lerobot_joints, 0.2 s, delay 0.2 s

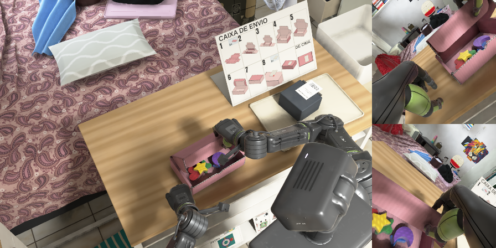R joints 52 36 -62 127 11 -99 70, 485 -124 145, 30 -5 -95, 95 -10 31, 16, tips 15 24 124, 15 68 125, 7 43 69, -10 40 62, -22 39 56. L joints 32 44 -50 140 18 -81 51, 401 105 104, 22 -9 -97, -92 31 -24, 10, tips 16 -29 124, 15 -65 125, 6 -44 74, -10 -40 66, -21 -39 59. Torso joints 404. Base. Camera -99 410 1347, 48 -33 -81, -62 -78 -5
{"right_j1.pos": 51.9, "right_j2.pos": 35.5, "right_j3.pos": -61.6, "right_j4.pos": 127.1, "right_j5.pos": 11.3, "right_j6.pos": -99.0, "right_j7.pos": 70.4, "right_grip.pos": 17, "right_thumb_x.pos": 15.5, "right_thumb_y.pos": 24.5, "right_thumb_z.pos": 124.3, "right_index_x.pos": 15.4, "right_index_y.pos": 68.4, "right_index_z.pos": 124.9, "right_middle_x.pos": 6.6, "right_middle_y.pos": 43.5, "right_middle_z.pos": 69.1, "right_ring_x.pos": -9.7, "right_ring_y.pos": 40.5, "right_ring_z.pos": 61.8, "right_little_x.pos": -21.6, "right_little_y.pos": 39.4, "right_little_z.pos": 56.2, "left_j1.pos": 31.6, "left_j2.pos": 43.6, "left_j3.pos": -50.4, "left_j4.pos": 139.6, "left_j5.pos": 17.5, "left_j6.pos": -81.0, "left_j7.pos": 50.7, "left_grip.pos": 11, "left_thumb_x.pos": 15.5, "left_thumb_y.pos": -28.8, "left_thumb_z.pos": 124.1, "left_index_x.pos": 15.2, "left_index_y.pos": -64.6, "left_index_z.pos": 125.4, "left_middle_x.pos": 6.3, "left_middle_y.pos": -44.0, "left_middle_z.pos": 73.6, "left_ring_x.pos": -9.8, "left_ring_y.pos": -40.4, "left_ring_z.pos": 66.1, "left_little_x.pos": -21.4, "left_little_y.pos": -39.5, "left_little_z.pos": 59.2, "t1.pos": 403.9, "forward.pos": 0.0, "left.pos": 0.0, "turn_left.pos": 0.0}

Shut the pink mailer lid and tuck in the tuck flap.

{"right_j1.pos": 48.4, "right_j2.pos": 37.0, "right_j3.pos": -65.9, "right_j4.pos": 130.1, "right_j5.pos": 1.0, "right_j6.pos": -97.5, "right_j7.pos": 73.3, "right_grip.pos": 2, "right_thumb_x.pos": 15.8, "right_thumb_y.pos": 30.5, "right_thumb_z.pos": 122.8, "right_index_x.pos": 15.7, "right_index_y.pos": 64.5, "right_index_z.pos": 124.4, "right_middle_x.pos": 6.5, "right_middle_y.pos": 43.5, "right_middle_z.pos": 69.5, "right_ring_x.pos": -9.7, "right_ring_y.pos": 40.6, "right_ring_z.pos": 61.5, "right_little_x.pos": -21.4, "right_little_y.pos": 39.4, "right_little_z.pos": 56.2, "left_j1.pos": 31.6, "left_j2.pos": 43.5, "left_j3.pos": -50.5, "left_j4.pos": 139.5, "left_j5.pos": 17.4, "left_j6.pos": -81.0, "left_j7.pos": 50.7, "left_grip.pos": 11, "left_thumb_x.pos": 15.3, "left_thumb_y.pos": -28.7, "left_thumb_z.pos": 123.9, "left_index_x.pos": 15.0, "left_index_y.pos": -64.3, "left_index_z.pos": 125.4, "left_middle_x.pos": 6.1, "left_middle_y.pos": -44.1, "left_middle_z.pos": 73.6, "left_ring_x.pos": -9.8, "left_ring_y.pos": -40.4, "left_ring_z.pos": 66.2, "left_little_x.pos": -21.1, "left_little_y.pos": -39.4, "left_little_z.pos": 58.6, "t1.pos": 403.8, "forward.pos": 0.0, "left.pos": -0.1, "turn_left.pos": 0.0}
